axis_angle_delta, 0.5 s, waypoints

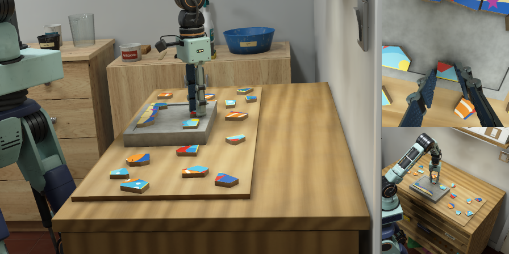R 470 283 72, -1 0 -100, -86 51 1, 39. Base. Camera 1460 -954 491, -61 74 -29, 78 62 -7

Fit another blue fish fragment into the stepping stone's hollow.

position: 0.2 0.1 1.2; gripper: 5.1
base: 0.0 0.0 0.0
